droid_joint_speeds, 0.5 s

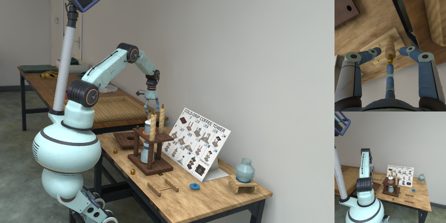R joints -29 47 69 -5 56 2, 529 300 159, 0 0 -100, 88 48 0, 46, tips 0 -31 147, 27 16 147, -27 15 147. Torso joints 248. Base. Camera -547 -1575 839, 52 80 -30, 85 -52 9

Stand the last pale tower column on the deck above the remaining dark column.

[0.00, 0.06, 0.01, 0.00, -0.06, 0.00, 0.67, 0.000, 0.000, 0.000, 0.000, 0.000, 0.000, 0.000, 0.000, 0.000, 0.000, 0.000, 0.000, 0.000]
